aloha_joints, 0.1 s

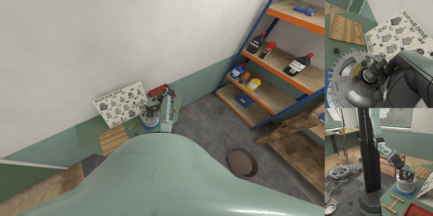R joints 8 22 74 37 -93 -84, 608 50 144, 0 0 -100, 20 98 0, 5, tips 23 39 129, 24 73 131, 8 52 89, -13 48 80. Torso joints 827. Base. Head -3 58. Camera 100 -4 992, 53 -3 -85, -5 -100 0
[0.142, 0.377, 1.293, 0.648, -1.617, -1.467, 0.04, 0.023, 0.039, 0.129, 0.024, 0.073, 0.131, 0.008, 0.052, 0.089, -0.013, 0.048, 0.080, 0.827, 0.000, 0.000, 0.000, -0.055, 1.013]

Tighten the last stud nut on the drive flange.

[0.142, 0.377, 1.294, 0.647, -1.618, -1.465, 0.03, 0.023, 0.040, 0.129, 0.024, 0.071, 0.130, 0.008, 0.052, 0.089, -0.013, 0.049, 0.079, 0.827, 0.000, 0.000, 0.000, -0.054, 1.013]
